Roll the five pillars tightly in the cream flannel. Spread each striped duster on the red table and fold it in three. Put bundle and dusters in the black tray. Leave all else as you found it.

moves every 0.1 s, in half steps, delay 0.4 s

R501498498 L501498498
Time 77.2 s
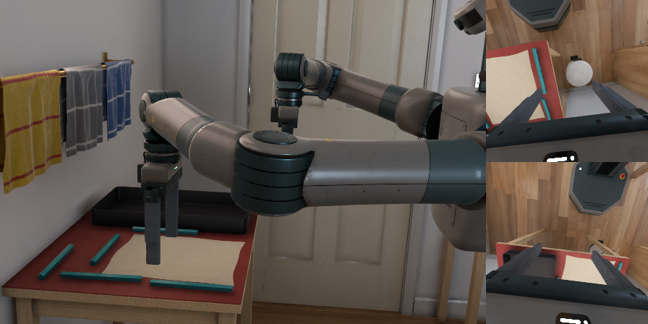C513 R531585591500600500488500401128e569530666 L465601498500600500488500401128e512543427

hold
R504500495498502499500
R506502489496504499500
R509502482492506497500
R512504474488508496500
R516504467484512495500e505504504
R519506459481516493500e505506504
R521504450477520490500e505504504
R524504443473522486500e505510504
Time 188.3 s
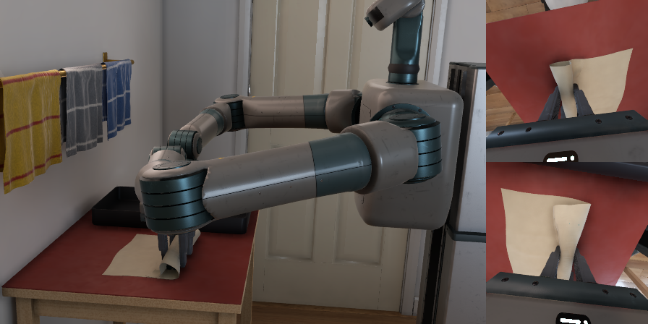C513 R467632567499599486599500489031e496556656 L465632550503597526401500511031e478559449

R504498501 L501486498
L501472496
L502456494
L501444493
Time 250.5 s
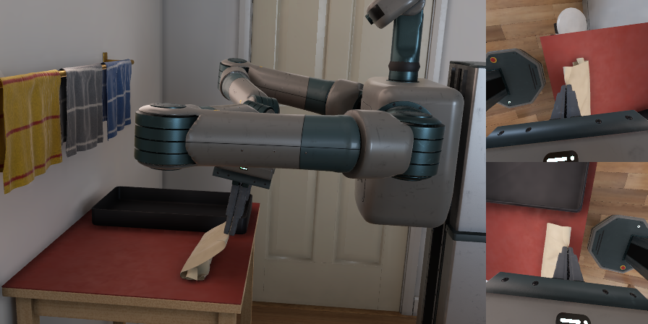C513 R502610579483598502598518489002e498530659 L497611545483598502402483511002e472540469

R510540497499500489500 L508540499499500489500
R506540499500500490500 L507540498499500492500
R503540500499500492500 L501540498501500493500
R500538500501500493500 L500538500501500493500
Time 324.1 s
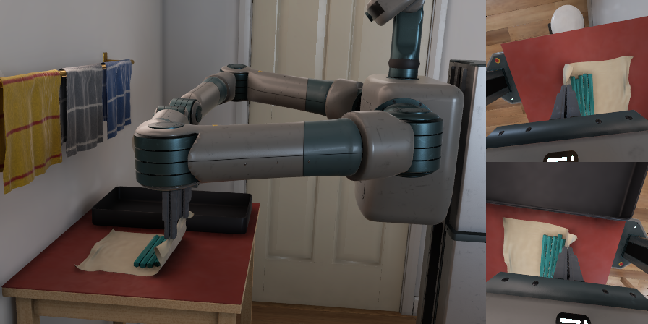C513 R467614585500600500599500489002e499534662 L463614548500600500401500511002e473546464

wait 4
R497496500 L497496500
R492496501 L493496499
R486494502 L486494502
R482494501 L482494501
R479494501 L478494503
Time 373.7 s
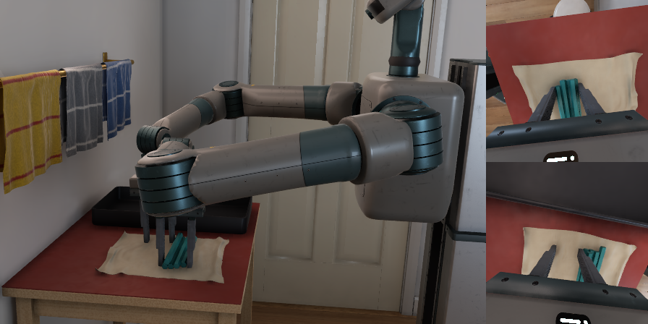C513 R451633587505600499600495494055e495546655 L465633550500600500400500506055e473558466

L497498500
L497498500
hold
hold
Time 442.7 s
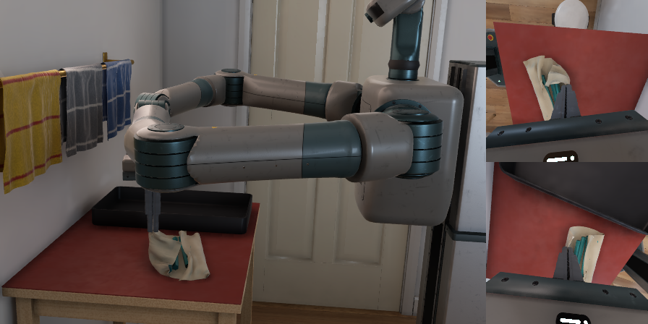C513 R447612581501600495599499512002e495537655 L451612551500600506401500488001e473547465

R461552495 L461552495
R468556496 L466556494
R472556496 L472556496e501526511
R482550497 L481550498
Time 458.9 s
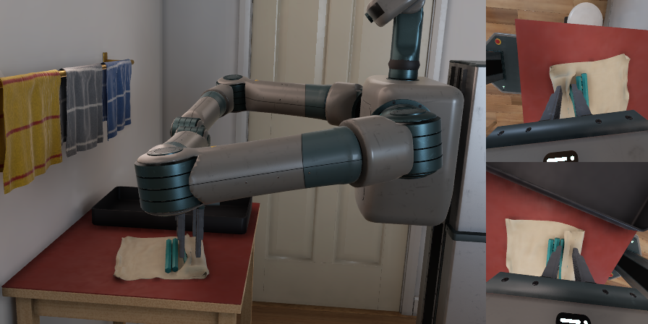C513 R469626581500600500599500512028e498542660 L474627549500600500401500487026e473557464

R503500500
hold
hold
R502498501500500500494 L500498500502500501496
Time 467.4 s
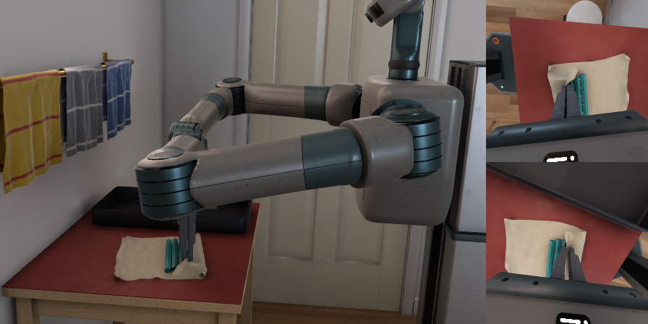C513 R468628581500600500599500512008e497543659 L472628549500600500401500488002e474558464

R482496497 L481496498
R485498496 L484498498
R490498497 L488498499
R494498498 L494498498
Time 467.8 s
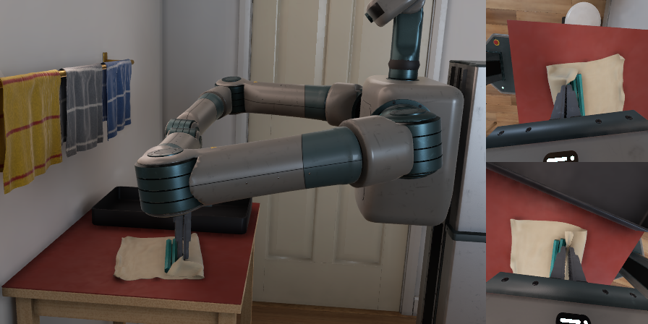C513 R465627581500600500599500512008e497543658 L470627548500600500401500488002e474557464

hold
hold
hold
R497498500 L498498499
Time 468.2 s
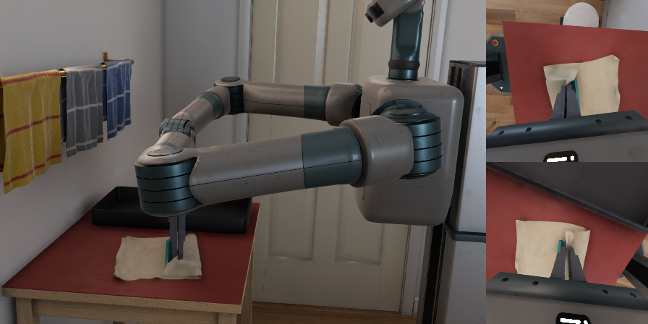C513 R462627580500600500599500512008e496543657 L467627548500600500401500488002e474557464

R493498499e498498496 L493498499
R488500499e496496492 L487498497
R484500498 L482500497
R480500497 L480500497e499494502
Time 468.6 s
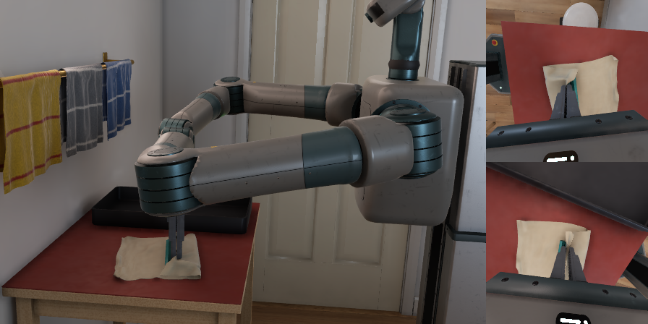C513 R462627580500600500599500512008e496543656 L466627548500600500401500488002e474557464

R480498497 L478500496
R478498496 L480498497
R480500497 L480500497
R480500497 L480500497
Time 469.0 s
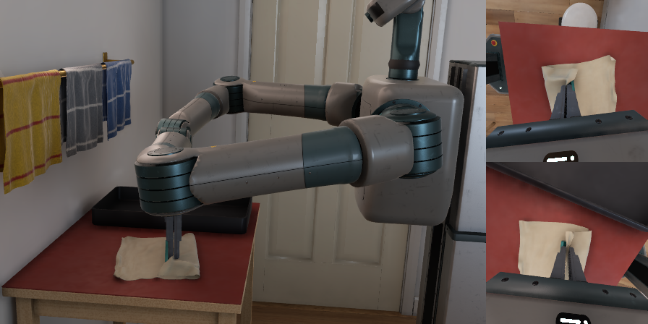C513 R459627580500600500599500512008e495542655 L464627548500600500401500488002e474557464

R480502497 L480502497
R478500498 L480502497
R480500497 L480502497
R482500497 L482500497
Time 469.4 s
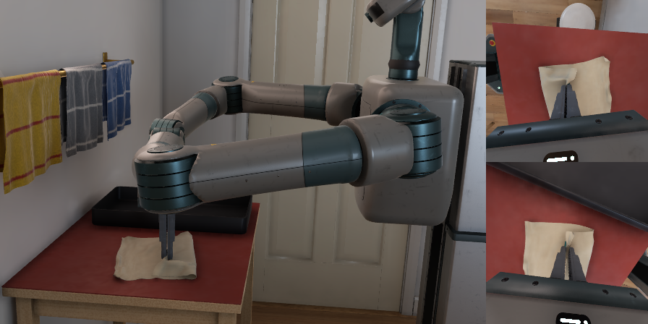C513 R456627579500600500599500512008e494543653 L460627547500600500401500488002e473556464

R487500497 L487500497
hold
hold
hold
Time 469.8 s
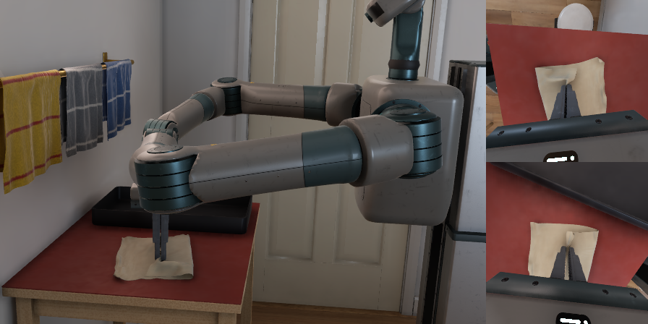C513 R452627579500600500599500512008e493543651 L456627547500600500401500488002e473556464

hold
hold
L500498500
R500504500 L497502500
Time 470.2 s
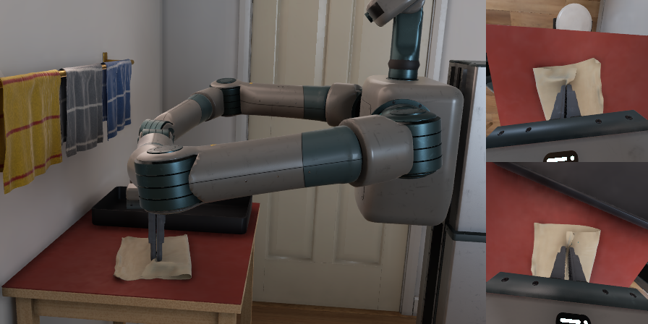C513 R450627579500600500599500512008e493543651 L455628547500600500401500488002e473556464

R498508499500498500504 L494506498499500502510
R496508499 L493508499499500502508
R494506498500500500506 L491506498500500500510
R493504499 L493504499
R493502499 L494500498
R493500499 L494500498
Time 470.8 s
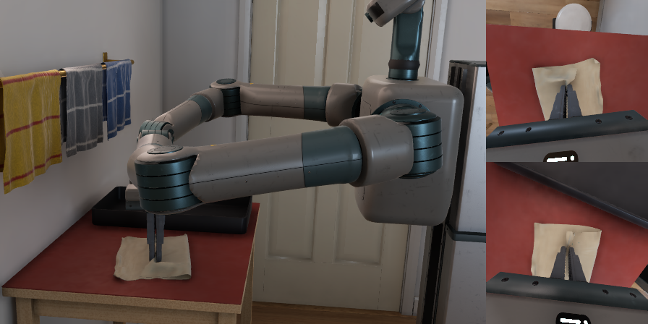C513 R450628579500600500599500513012e493544650 L454628546500600500401500488011e473556464

R496498499 L494498498
R493498499 L491498498
R488500499 L488500499
R482502497 L483502499
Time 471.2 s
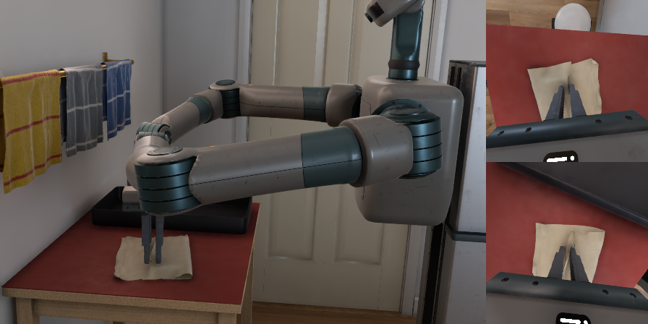C513 R448629578500600500599500512014e493545650 L453629546500600500401500488015e473557464

R478504496 L478506498
R478508496 L477510497
R477510497500500500503 L478512496499500502503
R480506497 L481506495
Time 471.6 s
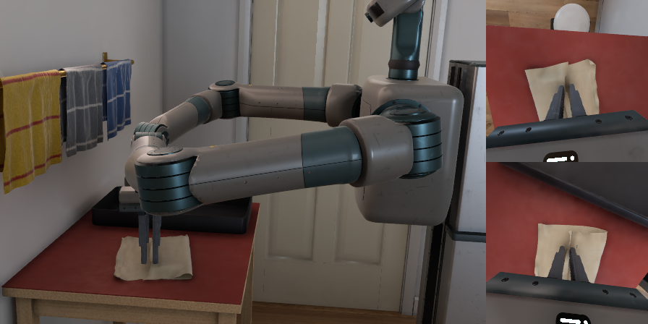C513 R447630578500600500599500512014e492545649 L451629546500600500401500488015e473557464

R484498498499500502507 L484498498502500501505
R494488498 L493486499
R503478500499500502505 L503476500500500500505
R507470501 L507470501
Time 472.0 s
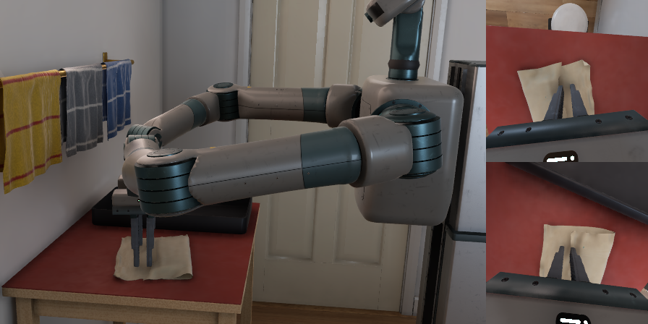C513 R443631578500600500599500512017e491546646 L447631546500600499401500488018e473558465

R510468503500500500509 L510470500499500502510
R513472503e500482503 L513474503
R518478503500500500514 L519478502500500500513
R523486503 L523484503
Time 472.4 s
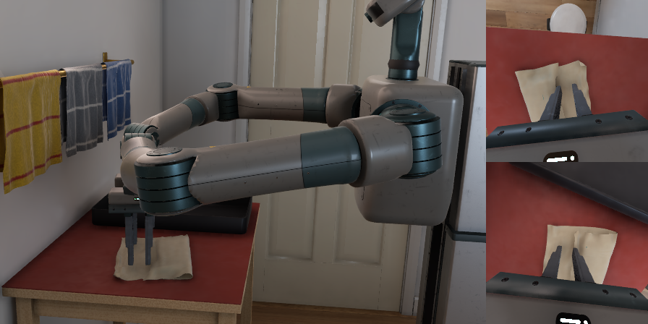C513 R442629577500600499599500512028e491546646 L445629545500600500401500488028e473557465

R528490504500500500514 L528488504500500500514
R530492503 L532492504
R532492504500500500514 L532494504500500500514
R533494503 L533494503
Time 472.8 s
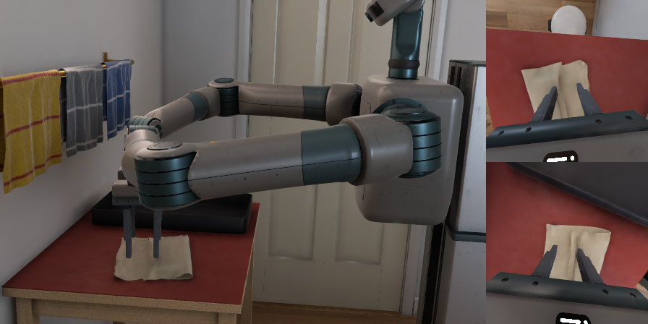C513 R443625578500600499599500512051e491543647 L447625546500600500401500488051e473555465

R532494504500500500514 L533494503500500500514
R532494504 L533494503
R533494503500500500513 L532496504500500500514e499496502
R533494503 L530496503
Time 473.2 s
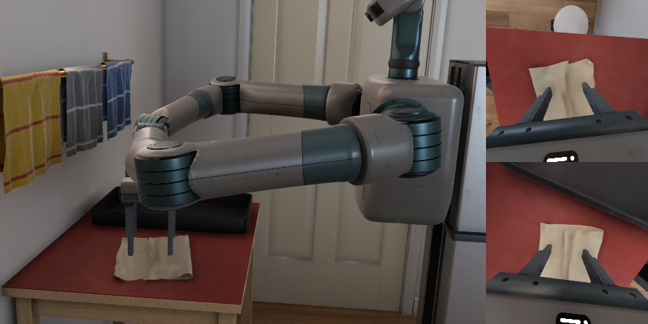C513 R448624578499600499599501512079e493542650 L452624546499600500401499488079e473554464

R532494504501500498507e504496508 L530494503501500498506
R528494504e502494504 L526494502
R520496503e502496504 L522494502
R513498500e500502500
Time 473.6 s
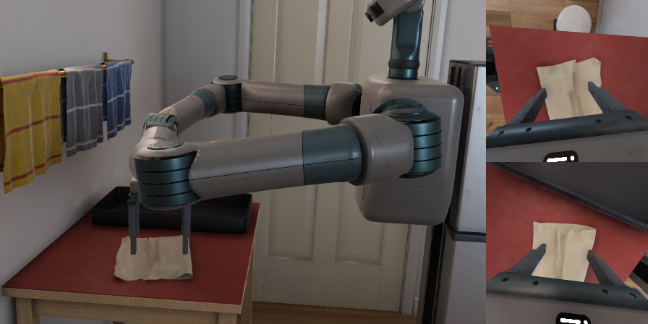C513 R453624579499600499599501512105e494542653 L457624547499600500401499488107e473554464

Re500502500
hold
R503498500
hold
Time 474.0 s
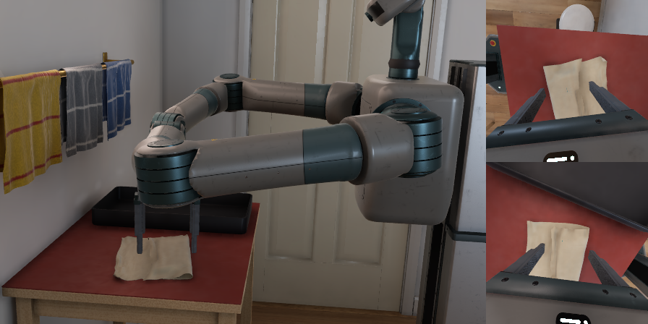C513 R457623580500600500599500512112e495540655 L461623547500600500401500488113e473554463

hold
R506502499500500500496 L504504501499498502496
R510508500 L510508500
R514516501500500500496 L516514499500498500496
R517520501500500500496 L518518499
R516524499500500500496 L518524499500500500496
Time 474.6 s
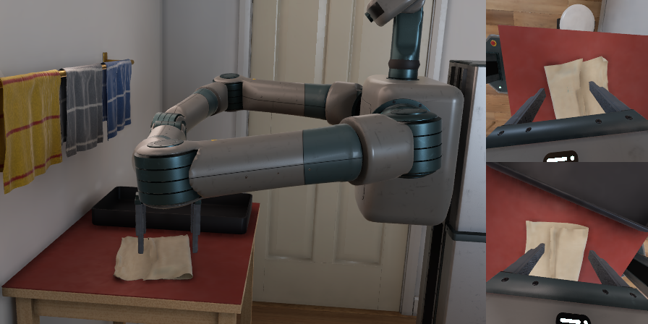C513 R458623580500600500599500512111e495540654 L461623547500600500401500488109e473554463

R511526499500500500496 L514528501
R507528501500500500496 L508530499500500500496
R504528501500500500496 L504528501
R503524500499500502496 L503524500500500500496
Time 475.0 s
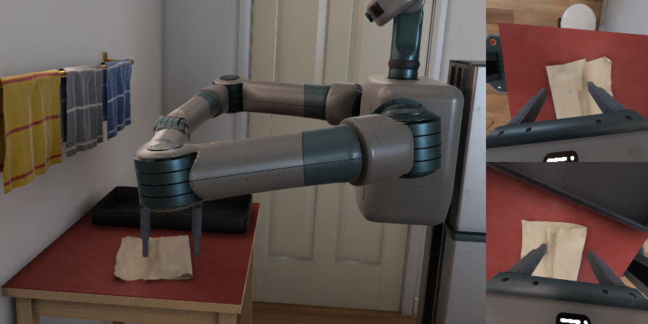C513 R460626580500600500599500512103e495542655 L463626547500600500401500487101e473555463

R503518500500500503496 L503518500
R503510500502500501497 L503510500500500500497
R503504500500500500500
L500500500
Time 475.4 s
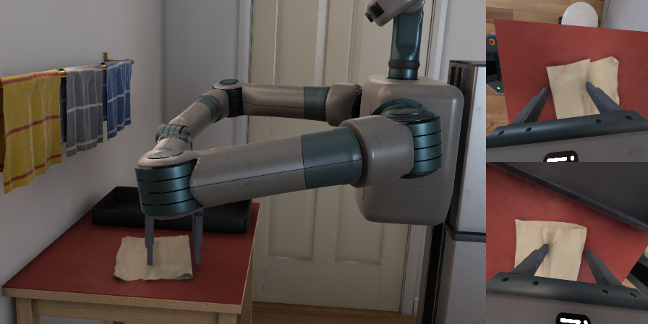C513 R461631580500600500599500512095e495545655 L465631547500600500401500487093e474558463

R500498500
hold
hold
hold
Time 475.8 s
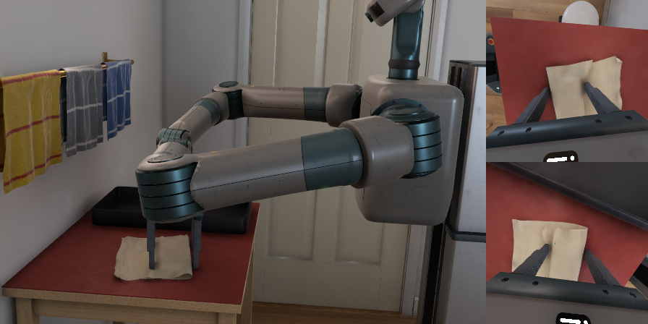C513 R461633580500600500599500512092e495546655 L465633547500600500401500487090e474560463

R503498500500500500496 L503498500500500500496
hold
R507498501500500500496 L506498499500500500496
R507498501 L507498501
R510498500500500500496 L507498501500500500496
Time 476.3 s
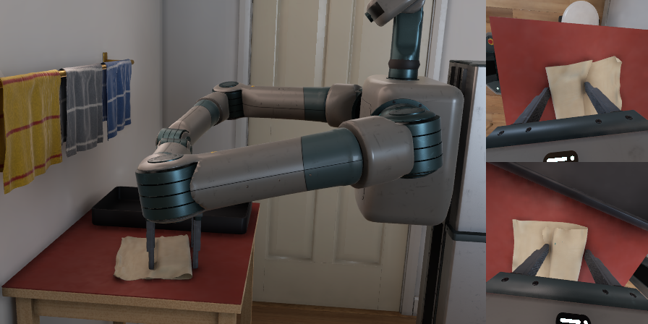C513 R460633580500600500599500512092e495546655 L465633547500600500401500487089e474560463

R510498500 L509498502
R510498500500500500496 L510500500500500500496
R510498500 L510500500
R509498502500500500496 L510500500500500500496
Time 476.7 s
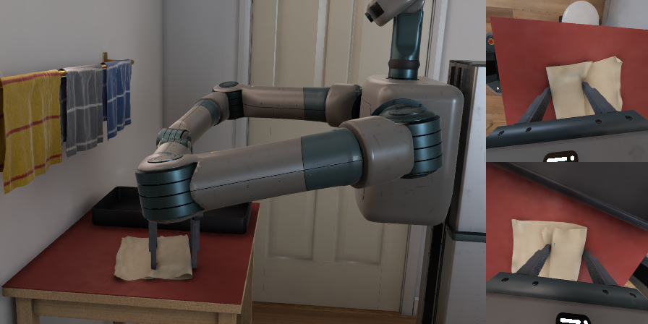C513 R461633580500600500599500512080e495546655 L465633547500600500401500487078e474560463

R509498502 L510498500
R509500502500500500496 L510498500500500500496
R510500500 L510498500
R510500500500500500496 L509498502500500500496
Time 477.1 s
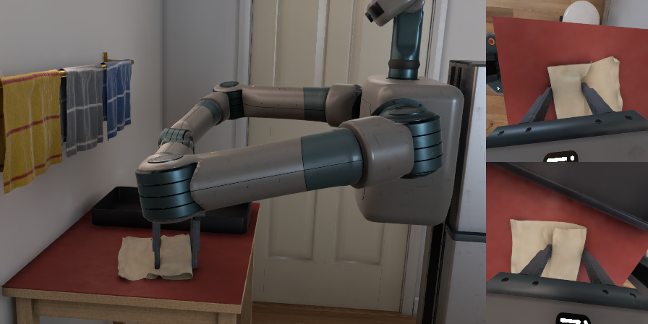C513 R462633580500600500599500512076e496546656 L466633548500600500401500487074e474560463

R510500500 L509498502
R509500502500500500496 L509498502500500500496
R509498502
R507498501502500501496 L507498501500500500496
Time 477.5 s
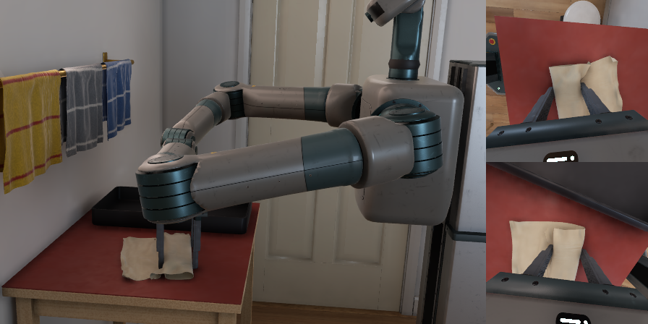C513 R464633580500600500599500512066e496546657 L468633548500600500401500487063e474560463

hold
R503498500500500500496 L503498500500500500496
hold
R501500498500500500496 L501500498500500500496
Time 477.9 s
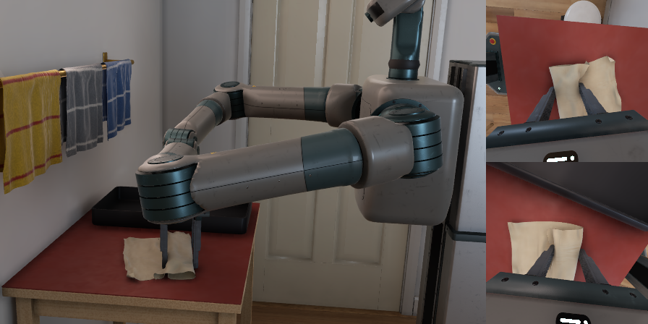C513 R465633580500600500599500512058e496547657 L469633548500600500401500487058e474560464

R501498498
R501498498500500500497
L503498500
hold
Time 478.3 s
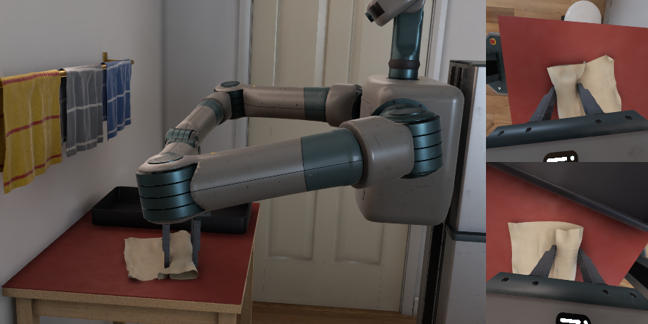C513 R465633580500600500599500512054e496547657 L469633548500600500401500487054e474560464

hold
hold
R502498501500500500504 L502498501500500500503
hold
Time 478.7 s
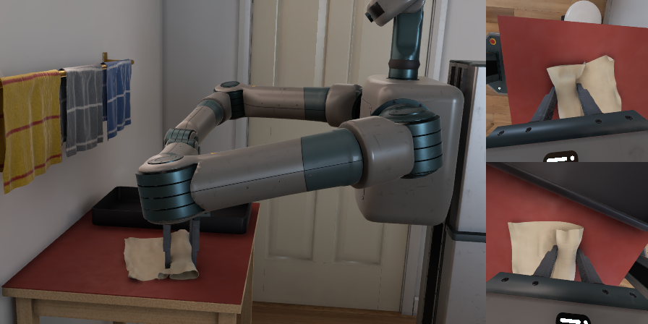C513 R465633580500600500599500512047e496547657 L469633548500600500401500487050e474560464

R502496501500500500503 L500498500
L501496498
R501496498500500500504 L501496498500500500506
R501496498
